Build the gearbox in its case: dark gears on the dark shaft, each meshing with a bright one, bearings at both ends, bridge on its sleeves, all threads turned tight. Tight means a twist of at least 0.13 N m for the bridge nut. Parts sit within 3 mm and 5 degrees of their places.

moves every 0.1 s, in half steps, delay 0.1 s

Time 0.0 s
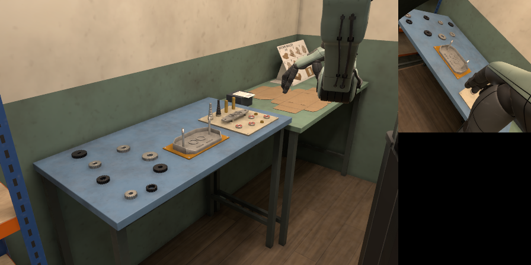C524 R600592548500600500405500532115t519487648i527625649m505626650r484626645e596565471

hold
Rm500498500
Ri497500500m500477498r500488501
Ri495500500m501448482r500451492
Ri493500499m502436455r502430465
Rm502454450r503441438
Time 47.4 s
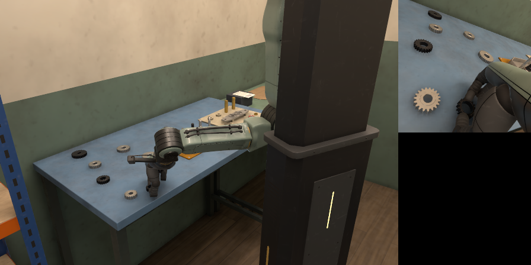C524 R459653476486599497479500598013t523533628i523578630m508553578r487550570e560593474

R495460508500494500500t500511496r500501498
R489442521500484500500
R485436540500476500500
R482438559500470500500
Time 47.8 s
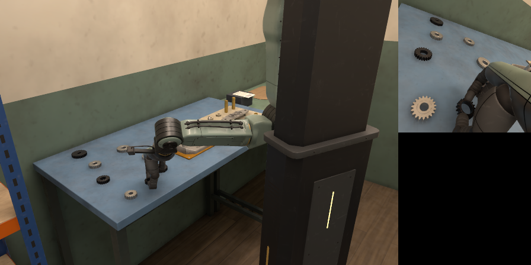C524 R458645478487599496473500596014t523533629i523578631m508554576r487551567e561593474

R483448572500466500500
R489458574502468501500
R495466572502470501500
R501472574502472501500
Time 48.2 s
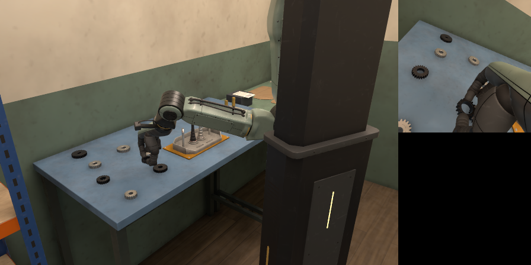C524 R455633493489599493451501587014t522533629i523578631m508554576r487551567e565592471

R504476573501472503500
R509480569501474503500
R513482570502474501500
R516486569503474499500
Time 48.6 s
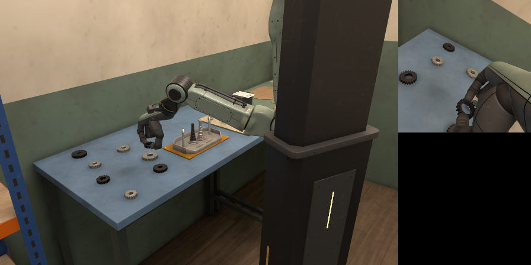C524 R456628508490599490433501574014t522533629i523578631m508554576r487551567e564592467

R519486568502474501500
R524486567502474501500
R529488567503472499500
R534490571503470499500
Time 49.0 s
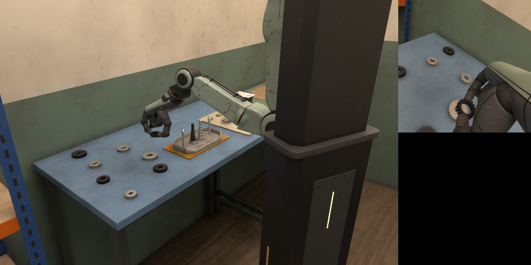C524 R460624523491599488419500559014t522533629i523578631m508554576r487551567e558593466

R539490574501470498500
R546490574501468498500
R554490576501466498500
R561494571501464498500
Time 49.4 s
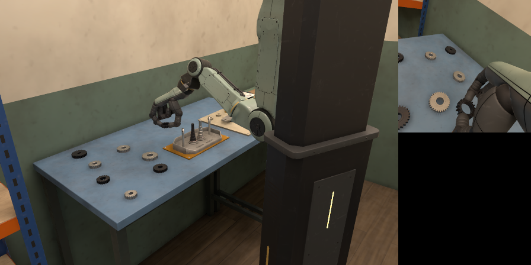C524 R467622537494599488409499541014t522533629i523578631m508554576r487551567e550593473

R567498566499464497500
R570506553499466497500
R570512543501468498500
R555520525501478498500
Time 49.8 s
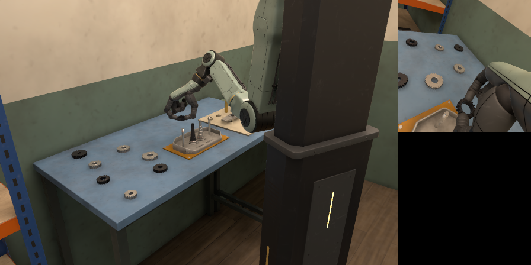C524 R484622554498599487401499512014t522533629i523578631m508554576r487551567e545592486

R536524511499490497500
R518518502
R504506500
hold
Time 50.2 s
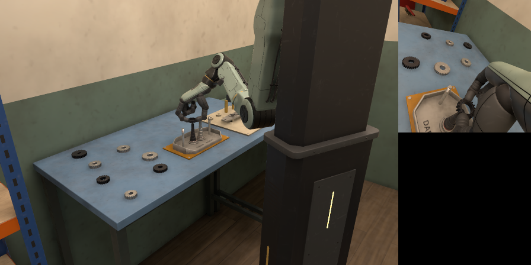C524 R492626557499599486400499501014t522533629i523578631m508554576r487551567e546591490

hold
R501504498
R500510496
R499518497i503486493
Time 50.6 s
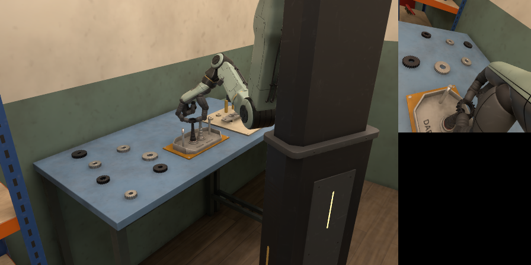C524 R493627557500599487400500502014t522533629i523578631m508554576r487551567e546591490

R500522500
R500528500
R500532500
R500536500500498500500
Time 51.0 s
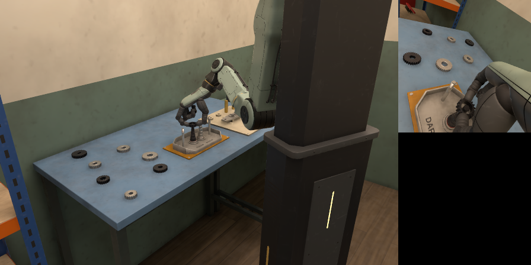C524 R492632557500599486400500502014t522533629i524578631m508554576r487551567e546592488

R500538500
R500536500
R500532500
R500526500
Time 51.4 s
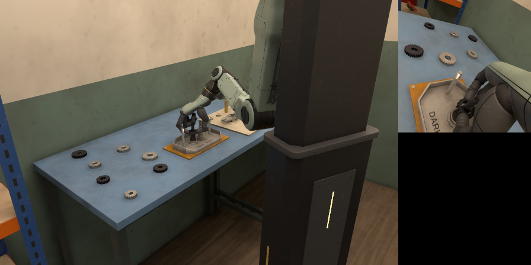C524 R492640557500599486400500501014t522533629i524578631m508554576r487551567e547592488

R500522500
R500516500
R500512500
hold
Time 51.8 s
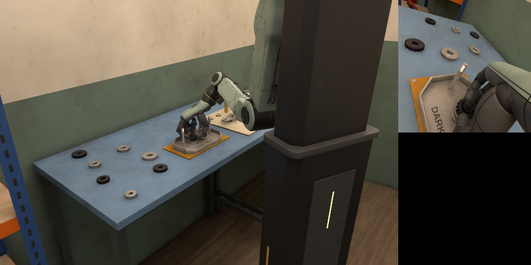C524 R492645557500599486400500501014t522533629i524578631m508554576r487551567e547592487

R501502498
hold
R500500500
hold
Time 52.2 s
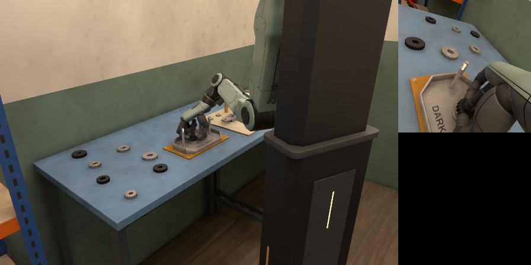C524 R493646557500599486400500501014t522533629i524578631m508554576r487551567e547592487

Rt501508497i501489495
Rt500503499i500496499
R500498500t500499500i501500500
R500496500i501500500
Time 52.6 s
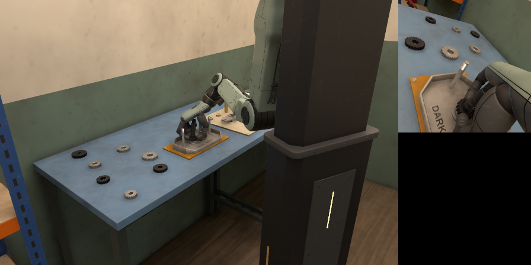C524 R493646557500599486400500501014t523533629i523578631m508554576r487551567e547592487

R500494500t500499499i501500499
R500474500t500499499i500500499
R500450500t500497500i500502499
R498432499t500493501i499507500m500499504r500499504
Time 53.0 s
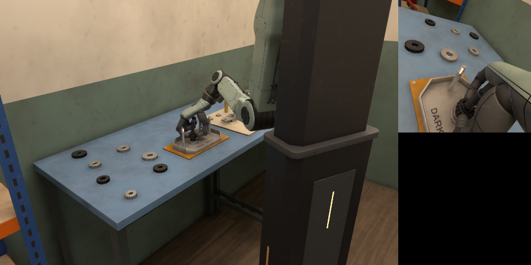C524 R493641557500599486400500501017t522531628i524580631m508554576r487551567e547592487

R495428497500502500500t499491500i498510500m500499508r500498506
R477440488498508499500t499495500i498507500m500498509r500499506
R455456474497514498500i499502500m500500507r500499507
R432474458497520498500t500501500m500500505r500499506
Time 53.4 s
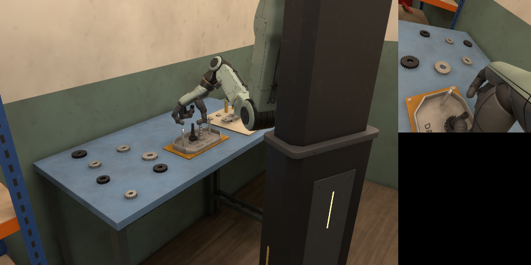C524 R489627555500599486400501505029t522522629i522590630m508552585r487550573e546592488

R417488448499526497500r500499505
R412502445499530497500m500500502
R412512448498532499500
R414522449498530499500r500500501
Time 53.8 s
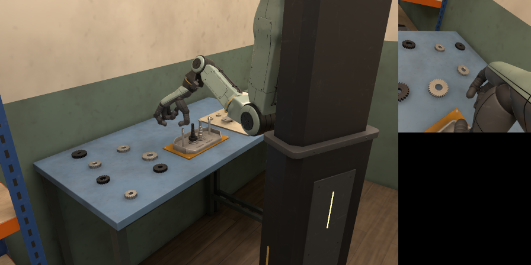C524 R471626544500599485403504525028t522523629i522589631m508552589r487549579e546593481

R418532451500530500500
R429544455500528500500
R444550465500524500500
R464548478500516500500
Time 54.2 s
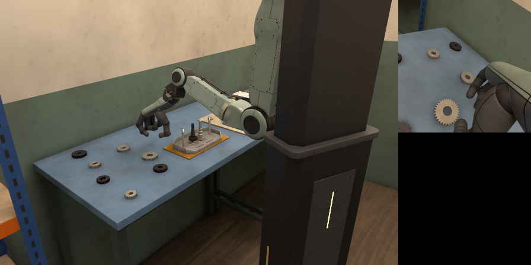C524 R456632535499599484410506543028t522523629i522589631m508552589r487549580e546593476

R483542489502508501500
R495526497
hold
hold
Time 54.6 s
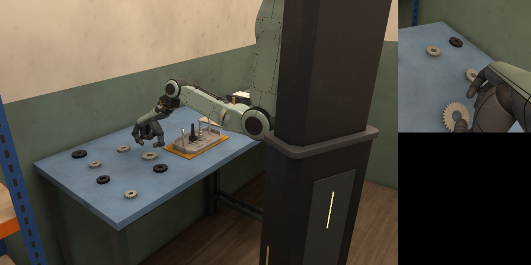C524 R451640532498599485414506550028t522523629i522589631m508552589r487549580e546593475

hold
R500508500t500499501i500502501
R502514501t498495506i498505506
R502518501t497492512i497508511
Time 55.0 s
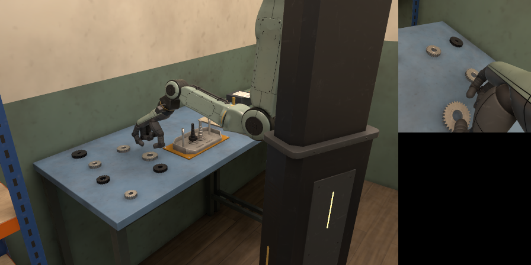C524 R451641532498599485414506550029t522523629i522590631m508552589r487549580e546593475

R499516502500498500500t498493512i498507511
R500516500t497497508
R500516500t498500503
R500516500t500500501i500500501
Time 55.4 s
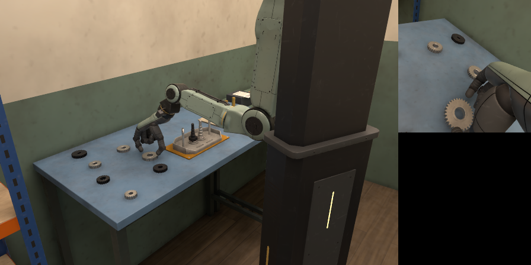C524 R451645532498599485413506549041t518515643i520598644m508552589r487549580e546593475

R500516500t502499500
R500516500
R500514500
hold
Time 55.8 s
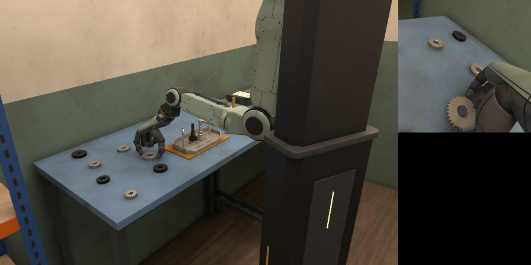C524 R451648532498599485413506550041t519515643i520598644m508552589r487549580e547593475

hold
R502520497t500501497i500499497
R502530497t501505491i501495492
R503530495t502508486i502493488
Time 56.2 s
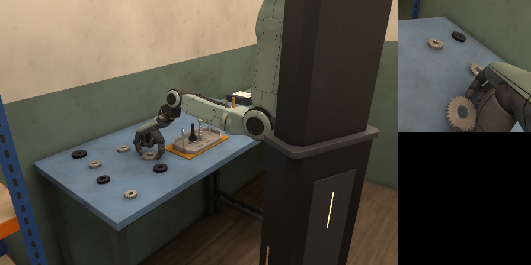C524 R450649532496599486413504550040t520515641i520597641m508552589r487549580e547593475

Rt501505496i502494492
Rt499498505i500499501
Rt500507502i501492502m500500499r500500498
Rt501515498i502484498m500500496r500500496
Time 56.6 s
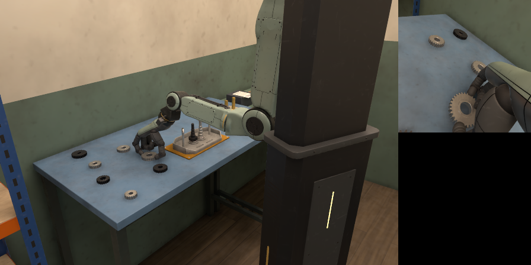C524 R450651532497599485413505550034t521520634i521594633m508552589r487549580e547593475

Rt501521494i503478494
Rm500500496r500500496
Rt501520494i503480494m500500496r500500497
Rm500500496r500500497
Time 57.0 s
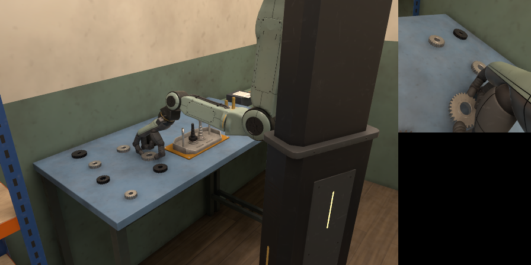C524 R450651532498599485413505550031t521522634i521592634m508552584r487549575e547593475

R504510498m500500496r500501497
R504504498
R504496498m500500496r500501497
R504484498
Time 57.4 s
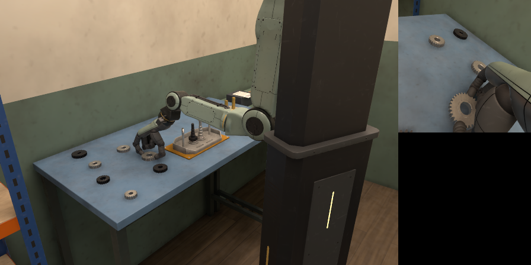C524 R450651532498599485413505550031t521522633i521591633m508552580r487550571e547593475

R506476499m500501497r500501497
R505462503
R507454507498502499500
R516448512498504496500
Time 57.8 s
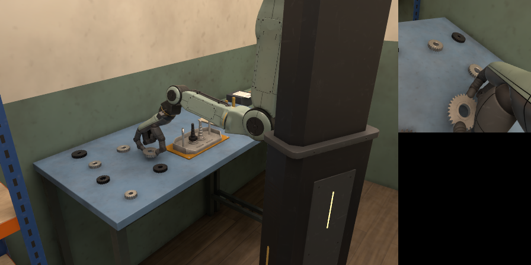C524 R451646532498599485413506550030t520521634i522588633m508553576r487551568e547593475

R523446519498504496500t503521494i502485496m500501499r500501499
R532446525498504496500
R541448528498504496500
R548452532498504496500
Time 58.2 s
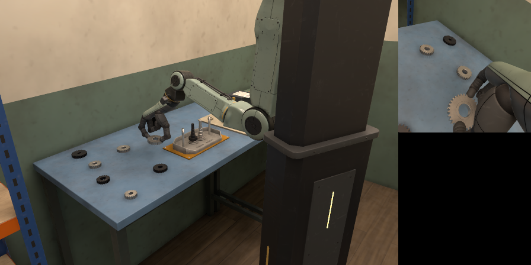C524 R458633536500599484415509553031t520522635i522589633m508554575r487552567e547593476

R552458537496504495500
R556462539496504495500
R556468539498504496500
R557472540498504496500
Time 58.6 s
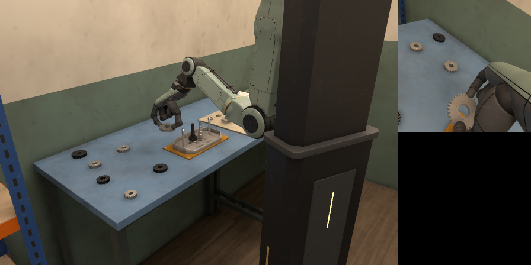C524 R469624544501598481417512555031t520522635i522589633m508554575r487552567e546593477

R559476542497504493500
R562480544499504494500
R562484544498504496500
R559488542498504496500
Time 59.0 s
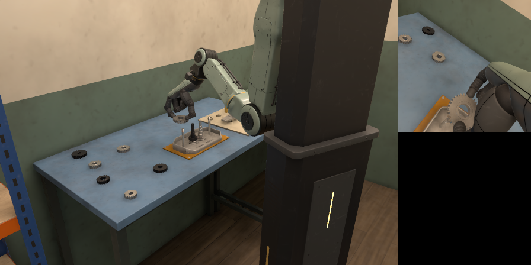C524 R483620553503598480419514557031t520522635i522589633m508554575r487552567e546593481

R557494540499504494500
R552500535499504494500
R544502532498504496500
R537508528
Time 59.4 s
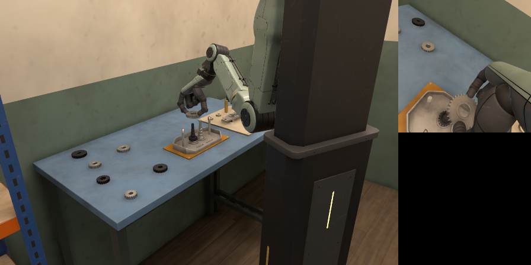C524 R494619560505597478421517560031t520522635i522589633m508554575r487552567e546592485

R529514521499502497500
R520516513
R512516507t503521493
R503510502
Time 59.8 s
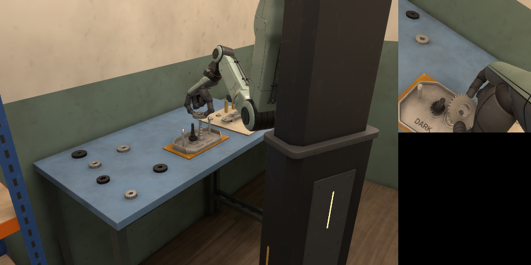C524 R501622565506597477423519561031t520522635i522589633m508554575r487552567e547592487

hold
hold
hold
R500504500500502500500
R501508503500506500500
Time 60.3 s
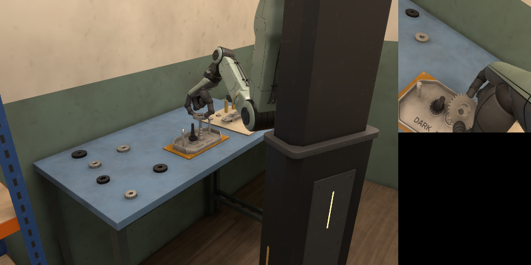C524 R501623565506597477423519561031t521522635i522589633m508554575r487552567e547592487

R501510503500508500500
R499510502500508500500
R499516502
R499522502
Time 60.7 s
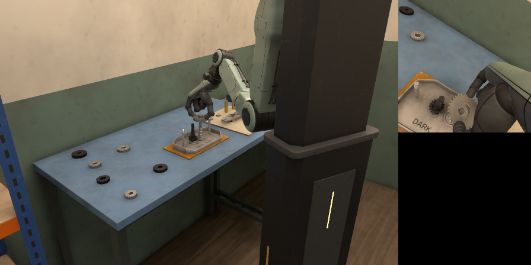C524 R501625566505597477426519564031t521522635i522589633m508554575r487552567e547592485

R500526500
R500530500
R500536500
R500538500
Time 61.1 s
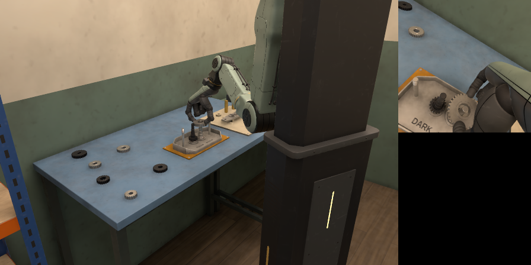C524 R501631566505597477426519565031t521522635i522589633m508554575r487552567e547592484

R501534498
R501530498
R500526500
R500522500
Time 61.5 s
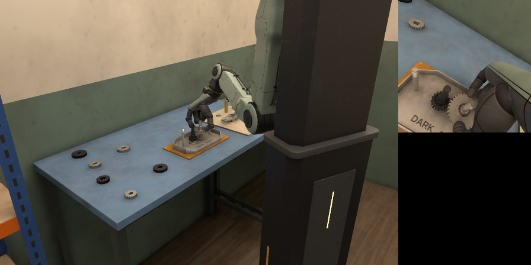C524 R501639566505597476426519565031t521522635i522589633m508554575r487552567e548593482

R500516500
R500512500
hold
Rt503521492i502485497
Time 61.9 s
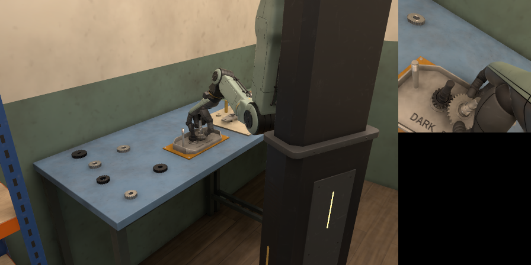C524 R501644566505597477426519565031t521522634i522589633m508554575r487552567e548593482

hold
hold
hold
R500496500t501511497i501492498
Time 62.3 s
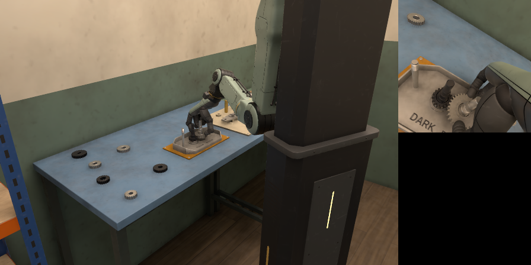C524 R501644566504597477426519565031t522522634i521589634m508554575r487552567e548593482

R500492500t499500500i500499500
R500490500t500499501i500500501
R500490500t499499502i500500502
Rt500498503i500501503
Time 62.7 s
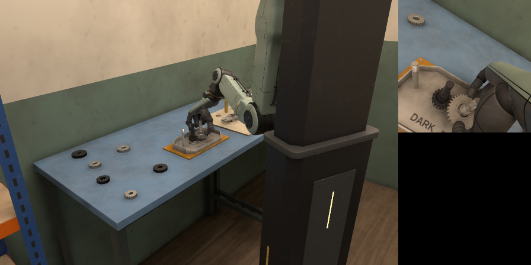C524 R501642566504597477426519565032t522521634i521590634m508554575r487552567e548593482

R500492500i499501503
R500472500t499497506i499503507
R498452499i499503506m500500501r500500501
R495440497t498497503i499503503m500499506r500498506
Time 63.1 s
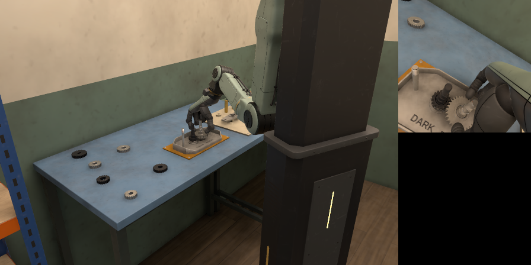C524 R501639566505597477426519565036t521519638i520593639m508554575r487552567e548593482

R489442488i500502500m500499507r500497508
R467456470500494500500m500500507r500497508
R445472452501490503500t500499500i500501500m500500507r500499506
R432484439500486504500i500501500m500499506r500500504
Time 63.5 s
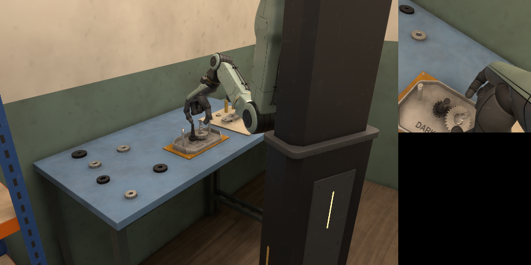C524 R497627563505597478425518564039t520516642i520596642m508553582r487549575e547593483

R425488432501486506500m500499505
R421494430501486506500
R422498428501484506500r500500501
R421500430501484506500
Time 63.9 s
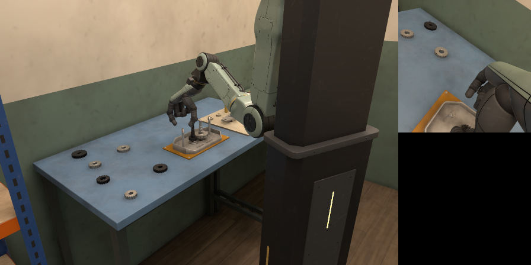C524 R483624550504598479419516557040t520515642i520597642m508552589r487549579e547593478

R420502429500484507500
R421506427500484507500
R422508428500484507500
R421510430500484507500
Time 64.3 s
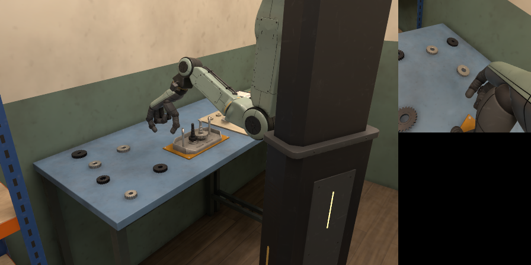C524 R463625533504598482412512545040t520515642i520597642m508552589r487549580e547593475

R421512430500484507500
R421514430501484506500
R421516430503486507500
R421518430502486508500
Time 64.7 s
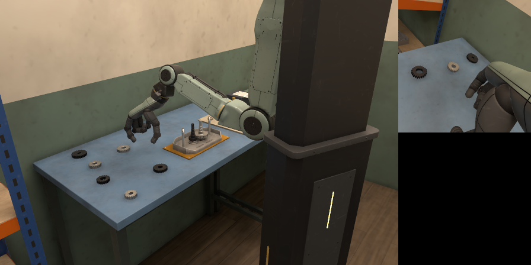C524 R446627517503599483406508534040t520515642i520597642m508552589r487549580e544593476

R423522431500484507500
R422528432500484507500
R425534435500484507500
R434540443500486507500
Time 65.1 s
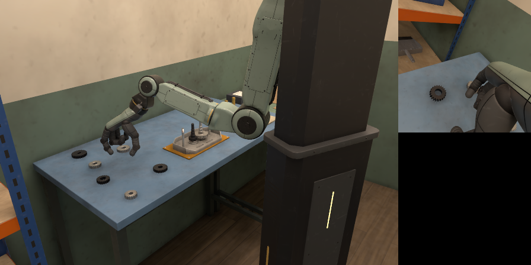C524 R429632501501599485403504523040t520515642i520597642m508552589r487549580e537592477

R445544452501488506500
R464542468501492506500
R482538484
R493524496
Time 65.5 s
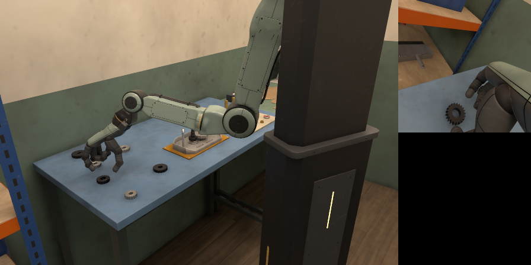C524 R417641491499599486401501514040t520515642i520597642m508552589r487549580e531591477

hold
hold
hold
R500510500t500501497i500499497
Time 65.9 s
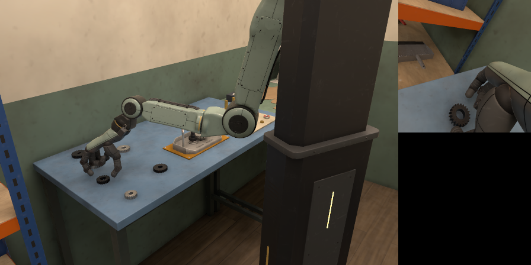C524 R416644490498599486401500514040t520515642i520597642m508552589r487549580e531591477

R499518502t501505492i501495492
R501520503t501504492i501495492
R500520504t501504492i501496492
R499520502t500503498i500499500
